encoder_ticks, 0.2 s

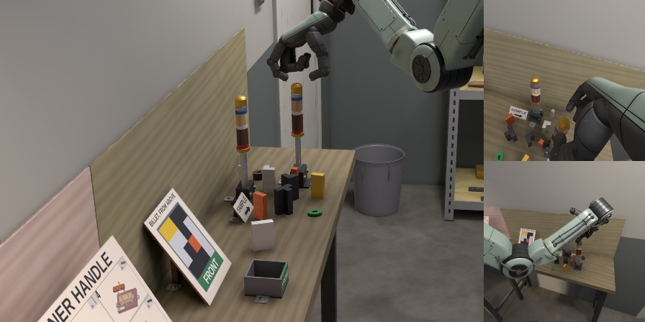R joints 72 27 93 38 -103 -22, 386 -464 256, 11 36 -93, 88 -46 -7, 30, tips 21 22 131, 22 90 132, 8 52 89, -13 49 80. Torso joints 767. Camera 732 1298 748, -11 -93 -36, -99 13 -5
2870,2352,3105,2478,872,1796,30,21,22,131,22,90,132,8,52,89,-13,49,80,767

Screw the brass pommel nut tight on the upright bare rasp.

2868,2353,3081,2488,887,1766,25,22,25,129,22,86,131,8,52,89,-13,49,79,767
